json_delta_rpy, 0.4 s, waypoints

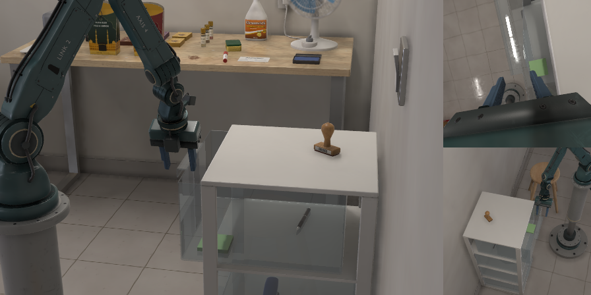R 407 86 212, 25 25 -94, 71 -71 0, 52. Camera -363 -1254 849, 52 78 -36, 83 -56 -1

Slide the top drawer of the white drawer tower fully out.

{"arm": {"position": {"x": -22.9, "y": 31.6, "z": -18.3}, "rotation": {"roll": -0.4, "pitch": 0.4, "yaw": 0.0}}}
